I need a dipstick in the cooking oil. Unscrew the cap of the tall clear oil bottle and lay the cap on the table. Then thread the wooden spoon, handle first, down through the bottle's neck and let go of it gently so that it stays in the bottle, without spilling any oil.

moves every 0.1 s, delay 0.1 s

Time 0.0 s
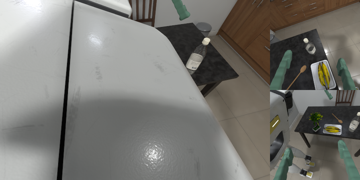C559 R569534241454562564582504556124e593520125 L543551373570570513486531406124e421514381 E577559

hold
E490495
E465482
E432466
E404451
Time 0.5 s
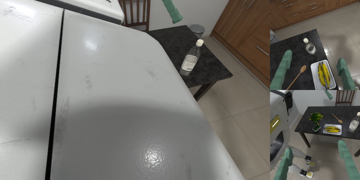C556 R568534246449562560578504562124e601521132 L533551376569570518493531405124e410514374 E573556

E392445
E399449
E426462
hold
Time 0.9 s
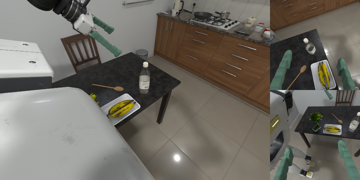C544 R556538272428562533545504589124e634525182 L470555375555570545533531411124e359518322 E548544

hold
hold
hold
hold
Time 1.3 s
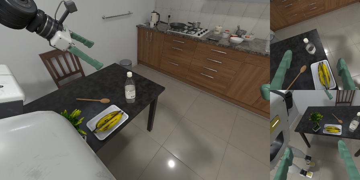C541 R552539277426562526536504593124e638526195 L456556371550570550542531415124e350519307 E542541

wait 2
R504508511493510503493 L501508512500496496500
R507516522486521507483 L503516526500492491500
R510521529481527510500 L505523537499490488500
R511523532479530511480 L506527543500487486500
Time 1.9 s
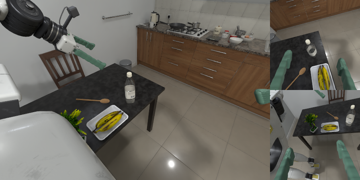C541 R554544283427561532552519583112e638529196 L456561378552566554550527418124e350522308 E542541

R512524533479531510500 L506530545500485485500
R512524532479531510489 L506532544500485486500
R512524532479532510500 L507535541499484488500
R512524532478532510489 L510539538499483491500
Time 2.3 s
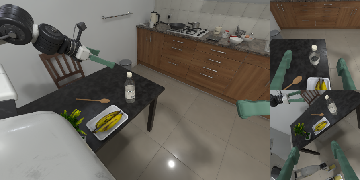C541 R559554296435562544576550541089e638536200 L459574397552557564570514430124e351527313 E542541

R512524532479532510500 L514543532498483495500
R513525532479532510488 L517546526497483498500
R512525532479532510500 L519548517498483499500
R512525531479531510490e490493523 L521549510501483499500
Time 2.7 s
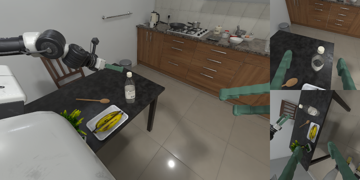C541 R564565310447568551573567486069e635539208 L465592409539556573586506449124e360534330 E542541

R511525530479531510500e488486525 L522549505504482499500
R511523529479530510500e487482523 L522547500505483498500
R509518523484524508500 L518537497505487499500
R507512516489517505500 L512526496504491499500
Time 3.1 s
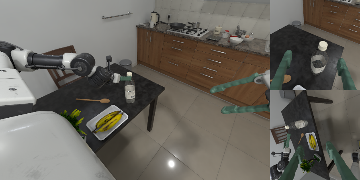C541 R569575323458577549545564438062e630534219 L474612411522552583596506471124e378549348 E542541

R505509511491514503500e491492513 L509519496504493499500e520516512
R504508511492513503500e492487511 L509519496504494499500e519510510
R504509512492512504500e491490511 L509519496504494499500e523505513
R505511512492512504500 L509522496504493499500e531503516
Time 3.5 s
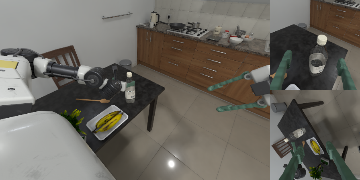C541 R571579328463581546527557422062e626530226 L478621410513547587598506482124e388557354 E542541

R505509512492512504500 L512521496505493498500
R505509511492512503500e489494514 L512523495505492499500
R504509510493511503500e490490512 L511525495505492499500
R501505506496507502500e494492507 L513535492506489498500
